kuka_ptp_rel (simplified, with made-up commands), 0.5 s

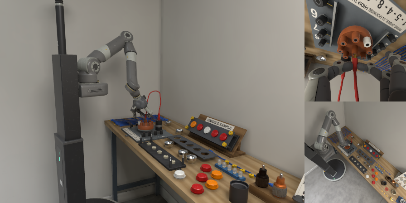R joints -19 56 -41 144 -26 -70 -40, 456 -89 119, 50 12 -86, -22 98 0, 8, tips 0 -18 157, 30 95 176, 0 14 159, -30 108 170. Torso joints 979. Base. Camera -526 -1517 558, 58 80 -18, 81 -59 1

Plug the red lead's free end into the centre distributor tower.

PTP_REL {A1 0.67, A2 0.92, A3 0.67, A4 -0.18, A5 0.96, A6 -0.74, A7 -0.50}
GRIP(0.0)
